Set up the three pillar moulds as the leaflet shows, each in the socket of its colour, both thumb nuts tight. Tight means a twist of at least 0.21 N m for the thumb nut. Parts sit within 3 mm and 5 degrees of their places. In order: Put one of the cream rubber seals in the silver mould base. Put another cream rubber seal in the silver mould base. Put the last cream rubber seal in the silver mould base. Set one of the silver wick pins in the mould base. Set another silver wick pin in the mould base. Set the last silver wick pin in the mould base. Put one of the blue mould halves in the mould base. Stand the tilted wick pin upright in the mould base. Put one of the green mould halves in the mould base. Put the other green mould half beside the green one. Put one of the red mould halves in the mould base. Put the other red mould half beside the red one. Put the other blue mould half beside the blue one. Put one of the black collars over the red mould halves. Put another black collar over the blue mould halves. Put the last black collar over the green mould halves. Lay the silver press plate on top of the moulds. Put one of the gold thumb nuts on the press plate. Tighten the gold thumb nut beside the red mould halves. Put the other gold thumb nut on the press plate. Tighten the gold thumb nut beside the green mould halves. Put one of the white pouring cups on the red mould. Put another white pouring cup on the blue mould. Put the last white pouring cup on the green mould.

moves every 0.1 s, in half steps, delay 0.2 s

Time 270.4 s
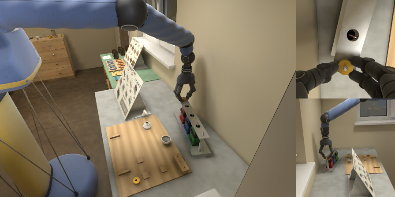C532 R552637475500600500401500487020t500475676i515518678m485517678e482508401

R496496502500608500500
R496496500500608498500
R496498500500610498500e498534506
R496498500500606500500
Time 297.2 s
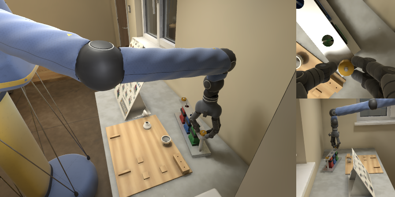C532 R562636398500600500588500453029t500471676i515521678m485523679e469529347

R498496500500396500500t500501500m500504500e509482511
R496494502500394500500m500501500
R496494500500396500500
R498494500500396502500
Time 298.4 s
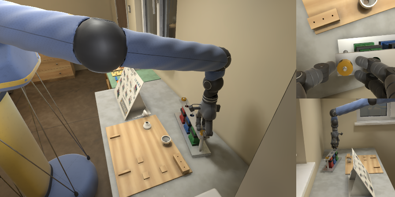C532 R562636398500600500474500597037t500470676i515529678m485529678e471516348

R498494502500394500500
R496496502500396500500
R496494500502398500500
R496496500500402500500e509480517
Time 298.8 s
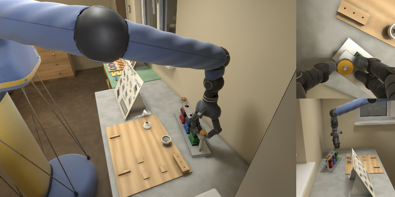C532 R562636398500600500420500560037t500470676i515529678m485529678e472511349

R498496500500408500500
R498496504500410500500
R498496500500406502500
R496496500500398502500
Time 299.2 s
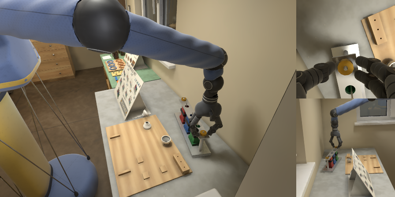C532 R562636398500600500400500494037t500470676i515529678m485529678e473506350

R498494500500392500500
R496494500500392500500
R496494500500392500500
R496496502502390500500
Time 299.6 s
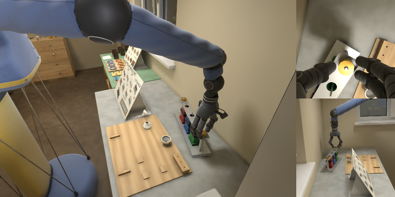C532 R562636398500600500430500428037t500470676i515529678m485529678e474500353

R498496502502390500500t500504500i500495500m500496500
R498496500500388502500
R498494500500400500500t500504500i500495500m500496500
R496496502500440500500t500504500i500495500m500496500
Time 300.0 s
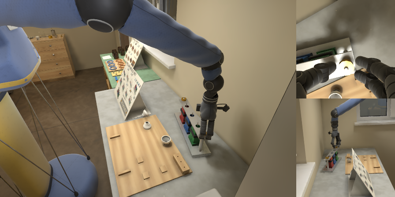C532 R562636398500600500502500400033t500472676i515526678m485527678e475494356

Rt500501500i500495500m500496500
Rt500499500i500495500m500496500
R498496498i500495500m500495500
Ri500500499m500495500
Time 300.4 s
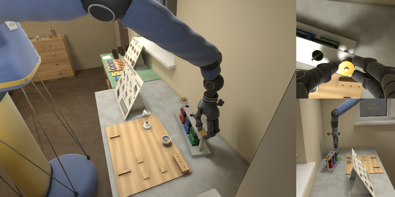C532 R562636398500600500538500408025t500474677i515520678m485522678e476491358

Rt500501500i500499500m500500499
R496496502500532500500t500506499i500497499m500499499
R496496502500578498500t500508497i500494498m500496498
R496498500500606498500t500507498i500494498
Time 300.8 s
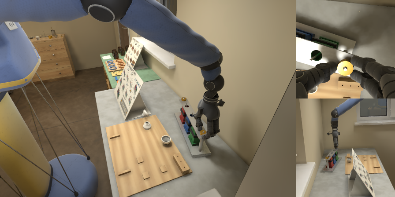C532 R562636398500600500536500407025t500473677i515519678m485521678e475492357

R496496500500610500500t500507498i500493498m500494499
R496496502500610500500t500508497i500492497m500493498
R494496502498610500500e500540502
R496496502498610498500
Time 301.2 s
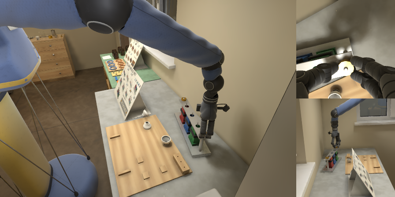C532 R563636398500600500455500411022t500475676i515518678m485520678e474500353

R496496504500610498500i500493498
R496496504500608498500
R496496504500606500500e501536508
R496496504500604500500
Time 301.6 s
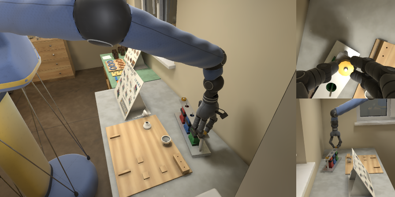C532 R562636397500600500405500469021t500475676i515518678m485520677e473506350

R496496504500606498500
R496496504500604498500
R496496504500604498500e501526508
R498496504500604500500
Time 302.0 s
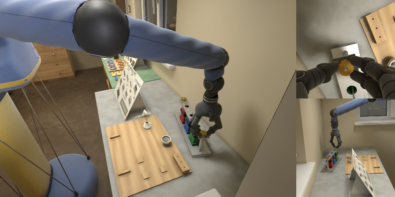C532 R562636397500600500406500535021t500475676i515518678m485520677e472512348

R498496506500604500500
R498496506500606498500
R498494504500604498500
R498496504500604498500
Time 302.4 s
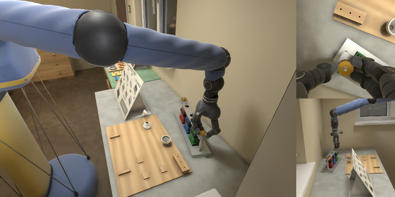C532 R562636398500600500455500589021t500475676i515517678m485519677e471517347

R498496504500604498500
R500496504500604498500e503520512
R498496502500606500500
R498494502500606500500
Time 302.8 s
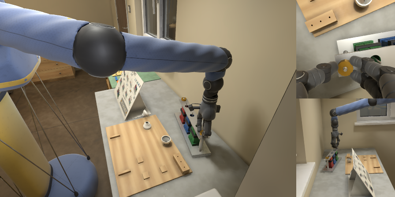C532 R562636398500600500528500596021t500474676i515517678m485519677e470521347

R498496502498604498500
R498496502498604498500
R498494502500604498500
R498494502500604498500e501516512
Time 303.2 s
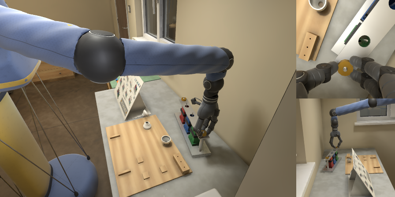C532 R562636398500600500587500550021t500474676i515517678m485519677e469526347

R496496502500604500500
R496494502500604500500
R496496502500590500500t500505499i500497499m500497499
R496496502500552498500t500501500i500499500m500499500e505506512
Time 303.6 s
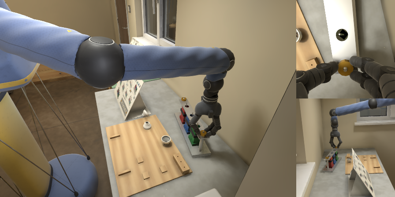C532 R562636398500600500597500477021t500475676i515517678m485519677e469529347

R496496502500518500500t500498500i500501500m500501500
R496496500500502500500t500497500i500502500m500502500e507490512
R496498500500482500500t500496500i500503500m500503500e507486510
R496498500500444500500t500495500i500507500m500506500
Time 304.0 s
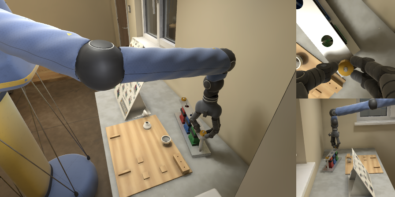C532 R562636398500600500584500446025t500473676i515519678m485522678e469529347

R496496500500410500500t500498500i500511500m500507500
R496496500500396500500i500508500m500505500
R498494500500396500500i500504500
R498494502500396502500e509484517
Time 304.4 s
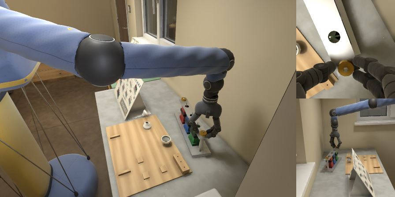C532 R562637398500600500599500489036t500469676i515527678m485528678e469525347

R496496502500396502500
R496496502500396500500
R498496500500396500500e509480513
R496496498500396500500
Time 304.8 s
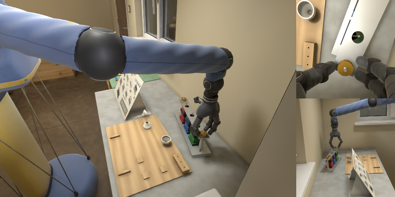C532 R562637398500600500580500560037t500469676i515529678m485529678e470521347

R498494500500396500500
R496496500500396502500
R498494502500396502500e511480521
R496496502500396500500
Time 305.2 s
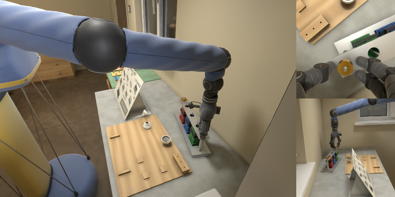C532 R562637398500600500517500599037t500470676i515529678m485529678e471516348

R496496502500396500500
R496496500500396500500
R498494502500396502500e508478524
R498496500500396502500
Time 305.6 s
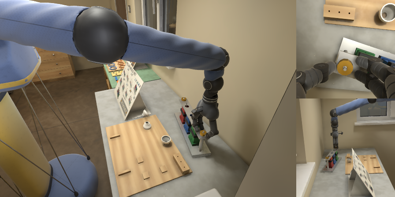C532 R562637398500600500445500583037t500470676i515529678m485529678e472511349

R498494502500396500500
R496498500500402500500
R498494500500410500500
R496496500500412500500
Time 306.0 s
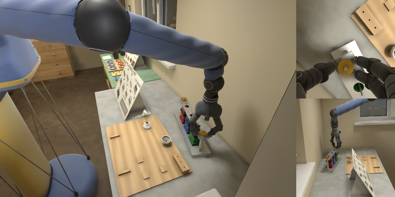C532 R562637398500600500403500523037t500470676i515529678m485529678e473506351

R496496500500404500500
R498494500500396500500
R498494502502392502500
R496494502500392502500
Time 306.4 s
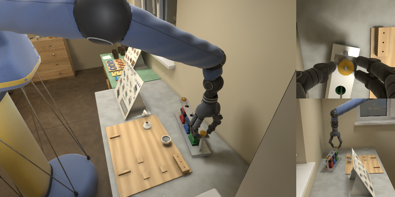C532 R562637398500600500414500448037t500470676i515529678m485529678e474501353

R496496502500390500500
R498496500500390500500
R498496500500390500500t500504500i500495500m500495500e510472531
R498494502500388500500
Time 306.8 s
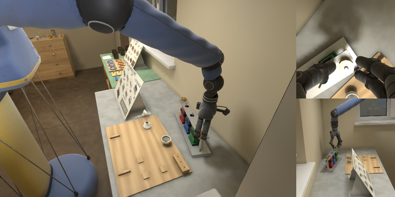C532 R562637398500600500477500403037t500470676i515529678m485529678e475494356

R496494500500408502500t500504500i500495500
R496496500500450500500t500504500i500495500m500495500
Rt500504500i500495500m500495500
R496496498500500500500t500501500i500495500m500495500
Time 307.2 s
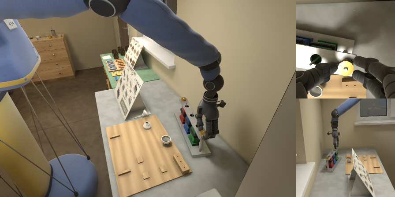C532 R562637398500600500536500407028t500474676i515524678m485524678e476488361

Rt500499500i500495500m500495500
Rt500501500i500499500m500499500
R496498502500522500500t500506499i500498499m500498499
R496498502500564500500t500510497i500495498m500496498
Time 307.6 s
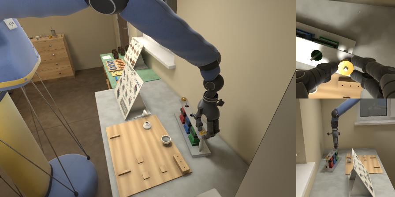C532 R562636398500600500538500408024t500473677i515519679m485520678e476488360

R498498500500600498500t500511496i500493497m500493497
R498496500500614498500
R496496500500614498500i500492498m500492498
R496496502500612500500t500510497
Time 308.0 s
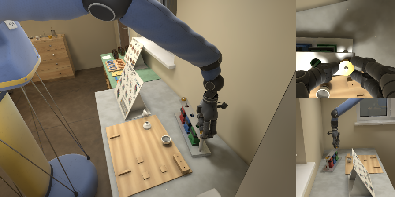C532 R562637398500600500489500401022t500476676i515519678m485520678e475494356

R496496502500610500500e502542498
R496496502500610500500
R496496502498608498500
R496496502500610498500
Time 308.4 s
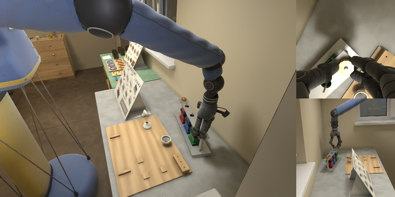C532 R562637398500600500420500440021t500476676i515519678m485520678e474501352

R496498502500610498500e500534502
R496496502500608500500
R496496504500606500500
R496498504500604500500
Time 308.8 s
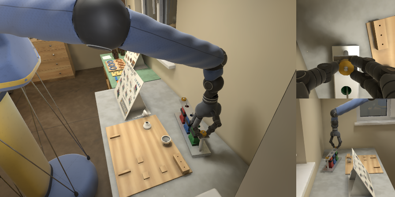C532 R562636398500600500403500523021t500476677i515519678m485520678e473507350

R496498502500604498500
R496496504500604498500
R496496504500604498500e501530508
R498496504500604500500
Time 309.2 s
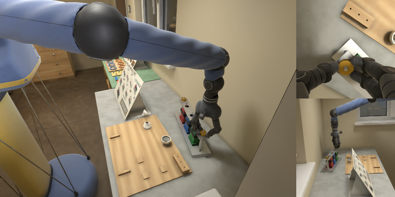C532 R562636398500600500445500584021t500475677i515519678m485519678e471513348

R498496504500604500500
R496498504500606500500
R498496504500606498500e501524508
R498496504500606498500
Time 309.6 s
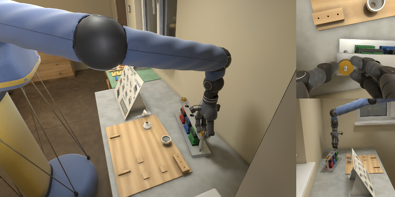C532 R562637398500600500508500600021t500475677i515518678m485519678e471519347

R498496504500604498500
R498496502500604500500
R498496502500604500500
R498496504498604498500e501524516
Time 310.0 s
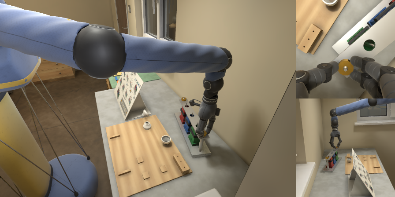C532 R562637398500600500581500559021t500475677i515518678m485519678e470523347

R496496504498604498500
R496496504500604498500
R496496502500604498500e501518510
R496496502500592500500t500507498i500496499m500496499
